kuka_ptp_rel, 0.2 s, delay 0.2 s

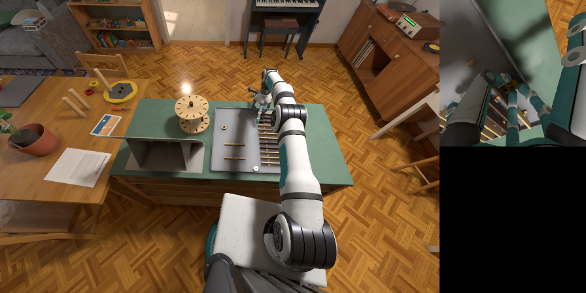R joints -7 77 34 0 69 83, 800 97 29, 0 0 -100, 25 -97 0, 21, tips 0 -18 146, 113 -36 129, 11 15 146, -12 16 147, -113 -36 129. Torso joints 684. Base. Camera 10 201 815, 50 10 -86, 20 -98 0

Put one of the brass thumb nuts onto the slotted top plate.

PTP_REL {A1 -0.93, A2 -0.22, A3 0.48, A4 -0.18, A5 -0.07, A6 3.97}
GRIP(21.0)
SET_ring({ring_x 0.9, ring_y -1.3, ring_z -0.8})
